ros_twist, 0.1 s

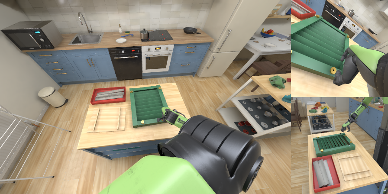R 326 -368 98, 0 0 -100, 82 -57 0, 23, tips 17 21 106, 17 73 108, 6 43 75, -10 40 66. Base. Head -35 52. Camera 112 -43 818, 51 -35 -79, -57 -82 0

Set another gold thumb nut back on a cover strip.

twist: {linear: {x: 0.001, y: -0.002, z: -0.112}, angular: {x: 0.03, y: 0.01, z: 0.27}}
gripper: {position: 0.023}
thumb: {thumb_x: 0.000, thumb_y: 0.000, thumb_z: 0.000}
index: {index_x: 0.000, index_y: 0.000, index_z: 0.000}
middle: {middle_x: 0.000, middle_y: 0.000, middle_z: 0.000}
ring: {ring_x: 0.000, ring_y: 0.000, ring_z: 0.000}
cmd_vel: {linear: {x: 0.000, y: 0.000}, angular: {z: 0.00}}
head: {pan: 0.00, tilt: 0.00}
